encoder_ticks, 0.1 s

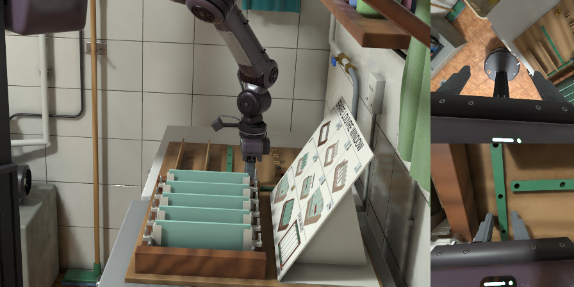R joints 66 71 -109 86 -48 -5 -33, 382 -444 35, -1 1 -100, 66 75 0, 30. L joints 135 12 -115 88 -78 44 161, 482 36 478, 0 0 -100, 0 -100 0, 110. Torso joints 915. Base. Camera -783 -1547 669, 65 69 -32, 73 -68 4
2801,2850,810,3027,1498,1993,1668,30,3586,2182,739,3054,1161,2551,3885,110,915,0,0,2048

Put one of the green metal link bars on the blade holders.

2788,2840,808,3016,1514,1988,1674,30,3587,2183,740,3056,1161,2551,3886,110,915,0,0,2048
